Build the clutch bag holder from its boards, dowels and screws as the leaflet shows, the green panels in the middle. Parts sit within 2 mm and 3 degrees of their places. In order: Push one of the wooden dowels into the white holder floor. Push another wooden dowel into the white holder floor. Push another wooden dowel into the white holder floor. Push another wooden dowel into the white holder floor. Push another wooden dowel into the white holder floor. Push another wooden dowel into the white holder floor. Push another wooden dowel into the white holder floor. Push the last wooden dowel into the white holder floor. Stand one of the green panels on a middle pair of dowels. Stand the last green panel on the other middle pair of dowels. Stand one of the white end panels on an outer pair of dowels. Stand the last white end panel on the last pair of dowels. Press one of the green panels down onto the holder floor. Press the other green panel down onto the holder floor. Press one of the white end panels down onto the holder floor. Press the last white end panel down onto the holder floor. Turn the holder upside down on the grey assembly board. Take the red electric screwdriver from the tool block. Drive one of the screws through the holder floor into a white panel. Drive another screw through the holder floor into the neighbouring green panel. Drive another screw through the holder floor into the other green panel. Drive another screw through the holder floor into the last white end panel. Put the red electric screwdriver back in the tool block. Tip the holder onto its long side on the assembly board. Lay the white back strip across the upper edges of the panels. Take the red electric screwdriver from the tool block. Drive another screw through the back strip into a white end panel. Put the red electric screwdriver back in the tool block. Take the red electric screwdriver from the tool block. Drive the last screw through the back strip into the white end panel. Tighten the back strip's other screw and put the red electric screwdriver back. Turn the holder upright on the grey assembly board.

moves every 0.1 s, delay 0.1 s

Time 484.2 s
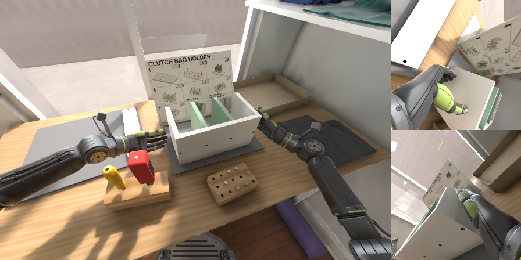C548 R557605352400500507507500600029t556604574i527644597m504653602r482645597l460623585e608614249 L472605343596499530516417446080t515500625i521405626m504406625r488405621l472404607e378582261 E500547

hold
hold
R494499495 L504499497500501501500
R488500491500499500500 L510499495499503502500
R486500489500498500500 L513499496499503502500
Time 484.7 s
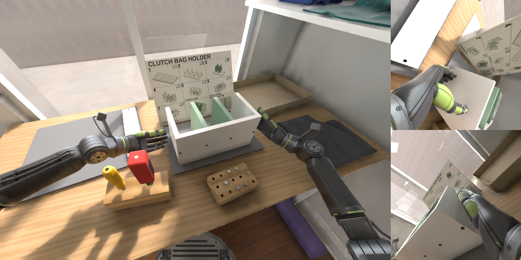C548 R556605352400500507507500600029t556604574i527644597m504653602r482645597l460623585e608614249 L473605342596499529516417446080t515500625i521405626m504406625r488405621l472404607e378582261 E500547

R486499490 L512499498500502502500
R486500493 L511499500
R487500494e501499497 L510499502
R487499494 L512499502
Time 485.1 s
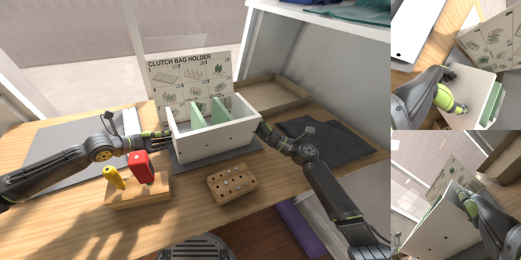C548 R550605348400500506506500600031t556604574i527645595m504655600r482646596l460623585e608614246 L478606342596503527517417446080t515500625i521405626m504406625r488405621l472404607e381585264 E500547

R485499494i500498503 L515498503500501499500
R485499494i500496504m501497504r500497504 L514498502m500499500
Ri500496504r501496505 L513498501i501500500
Rt501498503i500496505m501496505r501495506
